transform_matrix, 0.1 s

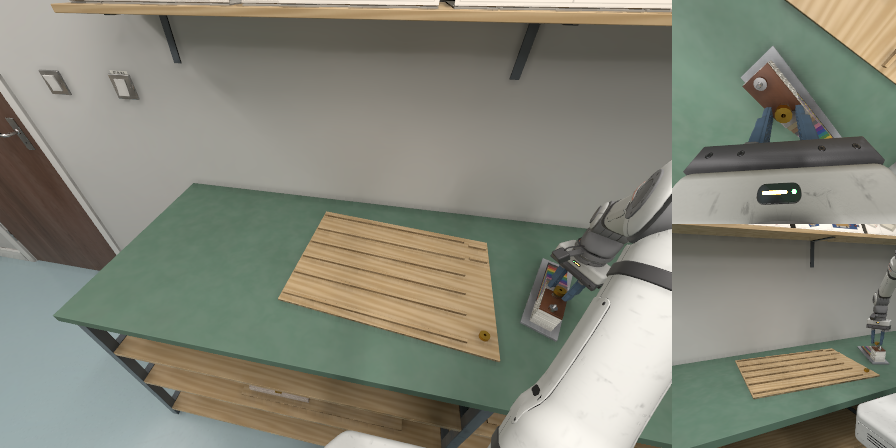R 557 -303 98, 0 0 -100, 88 47 1, 33. Base. Camera 7 166 698, 75 15 -65, 19 -98 0
matrix: -0.469 0.883 0.005 0.557 0.883 0.469 0.005 -0.303 0.002 0.006 -1.000 0.098; gripper: 0.033
base: 0.000 0.000 0.000

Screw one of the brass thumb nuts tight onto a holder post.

matrix: -0.470 0.883 0.004 0.556 0.883 0.470 0.004 -0.303 0.002 0.006 -1.000 0.098; gripper: 0.012
